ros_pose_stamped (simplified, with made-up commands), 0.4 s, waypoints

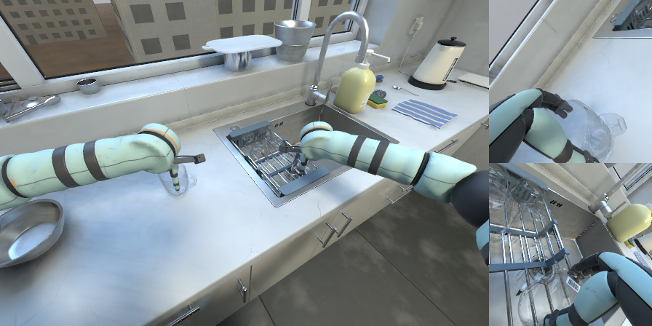R 665 -200 11, 1 1 -100, 91 -40 0, 58, tips 14 5 105, 18 76 105, 3 75 105. L 563 196 68, -1 2 -100, -91 -41 0, 70, tips 13 2 105, 18 -80 105, 3 -81 105. Base. Head 0 32. Camera 197 0 474, 72 0 -70, 0 -100 0
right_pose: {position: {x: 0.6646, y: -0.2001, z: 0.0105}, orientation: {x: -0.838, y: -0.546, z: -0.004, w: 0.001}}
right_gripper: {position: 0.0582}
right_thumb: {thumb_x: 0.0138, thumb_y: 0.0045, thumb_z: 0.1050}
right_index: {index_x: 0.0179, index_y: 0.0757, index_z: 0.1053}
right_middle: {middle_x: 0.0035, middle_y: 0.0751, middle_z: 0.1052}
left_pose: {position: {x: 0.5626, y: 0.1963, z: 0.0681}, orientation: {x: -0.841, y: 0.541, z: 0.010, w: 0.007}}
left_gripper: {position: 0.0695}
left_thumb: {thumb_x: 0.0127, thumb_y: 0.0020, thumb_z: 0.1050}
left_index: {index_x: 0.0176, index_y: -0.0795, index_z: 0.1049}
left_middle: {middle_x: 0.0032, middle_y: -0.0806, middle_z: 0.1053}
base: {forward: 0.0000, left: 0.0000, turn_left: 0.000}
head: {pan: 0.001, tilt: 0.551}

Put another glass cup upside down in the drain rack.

right_pose: {position: {x: 0.6631, y: -0.2007, z: 0.0045}, orientation: {x: -0.838, y: -0.546, z: -0.004, w: 0.001}}
right_gripper: {position: 0.0435}
right_thumb: {thumb_x: 0.0152, thumb_y: 0.0397, thumb_z: 0.0980}
right_index: {index_x: 0.0169, index_y: 0.0510, index_z: 0.1024}
right_middle: {middle_x: 0.0035, middle_y: 0.0629, middle_z: 0.1029}
left_pose: {position: {x: 0.5629, y: 0.1964, z: 0.0665}, orientation: {x: -0.841, y: 0.541, z: 0.011, w: 0.007}}
left_gripper: {position: 0.0512}
left_thumb: {thumb_x: 0.0147, thumb_y: -0.0340, thumb_z: 0.1030}
left_index: {index_x: 0.0166, index_y: -0.0525, index_z: 0.1039}
left_middle: {middle_x: 0.0032, middle_y: -0.0696, middle_z: 0.1053}
base: {forward: 0.0000, left: -0.0002, turn_left: -0.001}
head: {pan: 0.003, tilt: 0.552}
